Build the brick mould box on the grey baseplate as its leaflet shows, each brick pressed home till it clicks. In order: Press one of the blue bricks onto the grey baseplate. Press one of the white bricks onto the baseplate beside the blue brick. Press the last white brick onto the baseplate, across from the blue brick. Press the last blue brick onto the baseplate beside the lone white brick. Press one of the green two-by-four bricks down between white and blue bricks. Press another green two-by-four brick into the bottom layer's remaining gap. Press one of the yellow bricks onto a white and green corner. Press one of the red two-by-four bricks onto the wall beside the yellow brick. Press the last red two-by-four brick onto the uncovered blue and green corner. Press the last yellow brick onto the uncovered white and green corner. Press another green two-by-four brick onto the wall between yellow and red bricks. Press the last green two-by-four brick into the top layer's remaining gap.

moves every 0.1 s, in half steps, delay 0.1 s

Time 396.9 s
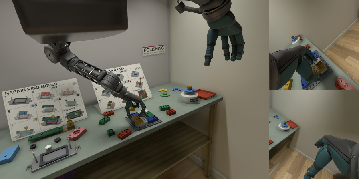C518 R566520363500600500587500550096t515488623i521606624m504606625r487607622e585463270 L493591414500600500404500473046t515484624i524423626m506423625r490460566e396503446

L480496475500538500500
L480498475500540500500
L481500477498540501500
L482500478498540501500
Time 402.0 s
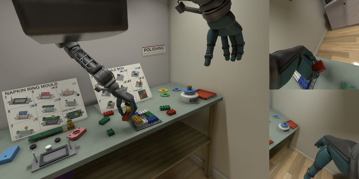C518 R566520363500600500587500550096t515488623i521606624m504606625r487607622e585464270 L482586412500600500402500519027t514476624i523435626m506434625r490458556e400484462

L512498538500462500500
L513498540500462500500
L513498542500464500500
L510500542500464500500
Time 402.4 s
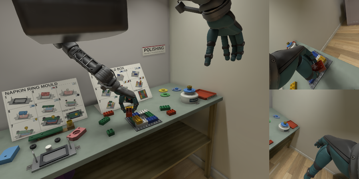C518 R566520363500600500587500550096t515488623i521606624m504606625r487607622e585464270 L485586420500600500400500491027t514476624i523435626m506434625r490457556e398485460

L512504541500464500500
L512508538500464500500
L509514530500470500500
L505520518502478499500
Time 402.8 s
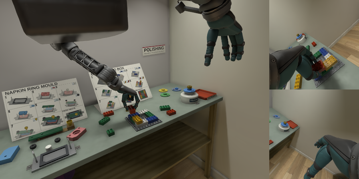C518 R566520363500600500587500550096t515488623i521606624m504606625r487607622e585464270 L487586429500600499406500466027t514476624i523435626m506434625r490457556e397488457

L503516508503488500500
hold
hold
hold
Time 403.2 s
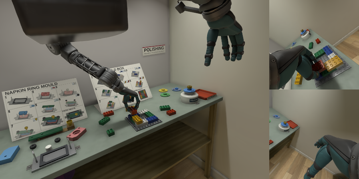C518 R566520363500600500587500550096t515488623i521606624m504606625r487607622e585464270 L488589431500600500410500456027t514476624i523435626m506434625r490457556e396492454

L496502501500496500500
L492504503500492500500
L492508503
L498510501
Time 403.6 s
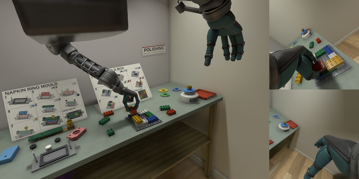C518 R566520363500600500587500550096t515488623i521606624m504606625r487607622e585464270 L487589431500600500411500454027t514476624i523435626m506434625r490457556e395492453

L500516500500498500500
L502520499
L500520497
L500518497
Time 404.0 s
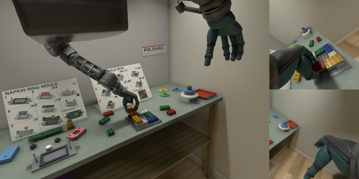C518 R566520363500600500587500550096t515488623i521606624m504606625r487607622e585464270 L487593431500600500412500452027t514476624i523435626m506434625r490457556e395495451

L499514498
L500510500
Le503498505
hold
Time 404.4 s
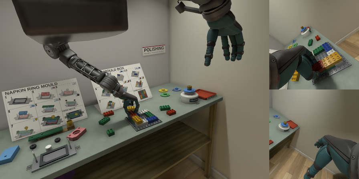C518 R566520363500600500587500550096t515488623i521606624m504606625r487607622e585463270 L487596431500600500412500452027t514477624i523436625m506435625r490457556e395497449

hold
hold
L500502497500502500500t503479494i499511497m499509497
L500504497500504500500t504469490i498516495m499513495
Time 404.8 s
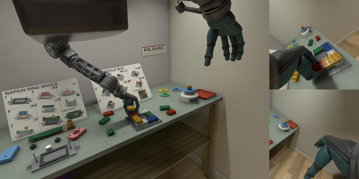C518 R566520363500600500587500550096t515488623i521606624m504606625r487607622e585463270 L487596431500600500412500452027t514477624i523436625m506435625r490457556e395497450

L499510498t504468489m499514495
L496518498t504467489i498517495
L492526499498500501500
L490534497i498517494m500514494
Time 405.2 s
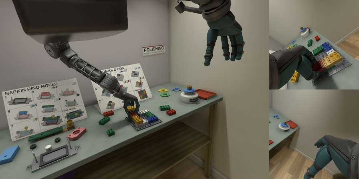C518 R566520364500600500587500550096t515488623i521606624m504606625r487607622e585463270 L488596431501600500411501454026t514477624i524436625m505436624r490457556e396497450

L490532497
hold
hold
L496508498t502483496i498508498m500507498
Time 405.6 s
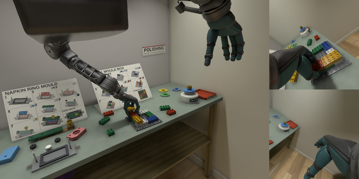C518 R566520364500600500587500550096t515488623i521606624m504606625r487607622e585463270 L488598431501600500411501454025t514477624i525437625m506436624r490457556e395498449

L500498500t499500500i499500500m500501500
L500498500t500502500i500498500m500498500
L500496500t500504500i500496500m500496500
L502490499500502500500t500505500i500489500m500492500r500501502
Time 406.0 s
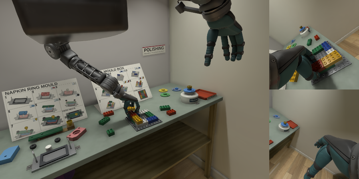C518 R566520363500600500587500550096t515488623i521606624m504606625r487607622e585464270 L488598431500600500411500454030t514480624i525435626m506435624r490457556e396498450

L502486499500504500500t501504500m500492501r500501505
L500490500t501500500i499494500r500502508
hold
Lr500501505
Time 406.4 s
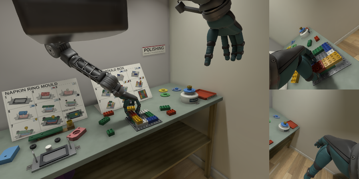C518 R566520364500600500587500550096t515488623i521606624m504606625r487607622e585463270 L488596431500600500410500456042t515483624i524425626m506426625r490459562e396496451

Lt500493500i500506500m500505500r500500503
Lt500494500r500500502
Li500506500
Lt500501500i500506500m500505500
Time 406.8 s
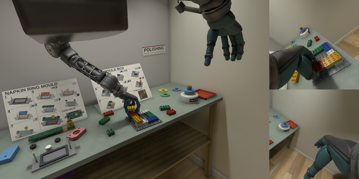C518 R566520363500600500587500550096t515488623i521606624m504606625r487607622e585463270 L488596431500600500410500456032t515477624i524430626m506430625r490460566e396496451

Li500506500m500505500
Li500501500
Lm500505500
Lt500494499i499504499m500501499
Lt501487498i499508498m500504498r500500498
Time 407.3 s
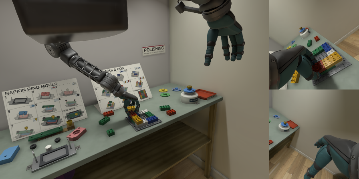C518 R566520363500600500587500550096t515488623i521606624m504606625r487607622e585463270 L488595431500600500410500456030t515480625i524434626m506435626r490460566e396496451

Lt501481496i499510497m500506497r500500497
Lt501481495i499509497m500507497
Li499510497m500508497r500500497
Lr500500497
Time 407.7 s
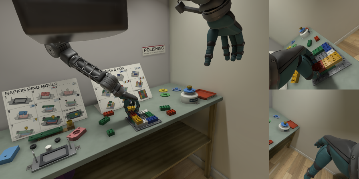C518 R566520363500600500587500550096t515488623i521606624m504606625r487607622e585463270 L488596431500600500410500455027t515477624i524436625m506435625r490460563e396496451

hold
Lr500500497
hold
hold
Lt503474492i498514495m499512495r500499498
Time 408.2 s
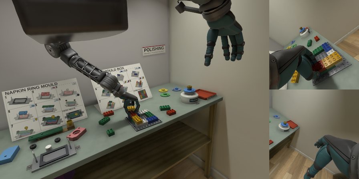C518 R566520363500600500587500550096t515488623i521606624m504606625r487607622e585463270 L488596431500600500410500455027t515477624i524436625m506435625r490460559e396496451

L499504498500498500500t503468489i497517494m499515493
L496510498m499515494r500499498
L494518499t504468489i497517494r500499499
L492526499r500499499
